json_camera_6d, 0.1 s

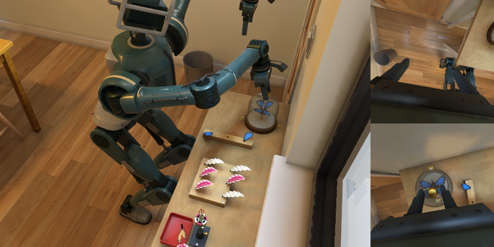R 325 -119 1397, 29 73 61, -32 68 -66, 40. L 283 -445 1597, 0 70 72, -34 67 -66, 110. Base. Camera 1084, 0 -70 -72
{"right": {"position": [0.325, -0.119, 1.397], "rotation": [0.900, 0.006, -0.435, -0.323, 0.680, -0.659], "gripper": 0.040}, "left": {"position": [0.283, -0.445, 1.597], "rotation": [0.941, 0.244, -0.233, -0.337, 0.675, -0.656], "gripper": 0.110}, "base": [0.000, 0.000, 0.000]}

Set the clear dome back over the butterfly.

{"right": {"position": [0.325, -0.120, 1.397], "rotation": [0.900, 0.006, -0.435, -0.324, 0.678, -0.660], "gripper": 0.043}, "left": {"position": [0.283, -0.445, 1.597], "rotation": [0.941, 0.244, -0.233, -0.337, 0.675, -0.656], "gripper": 0.110}, "base": [0.000, 0.000, 0.000]}
